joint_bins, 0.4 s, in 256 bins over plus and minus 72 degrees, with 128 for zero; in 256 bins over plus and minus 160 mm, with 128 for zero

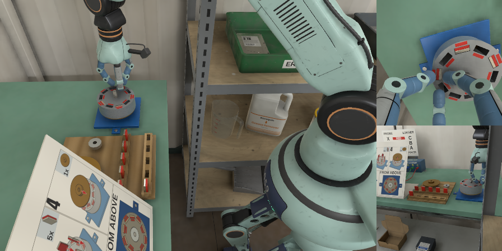R joints 32 35 84 6 54 -80, 471 -303 78, 1 0 -100, 72 70 0, 18, tips 0 -15 148, 11 8 148, -19 11 146. Torso joints 269. Base. Camera 336 367 584, -8 -69 -72, -100 8 4

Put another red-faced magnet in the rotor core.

123 118 138 127 129 142 41 128 126 128 129 128 127 132 126 128 128 128 128 128
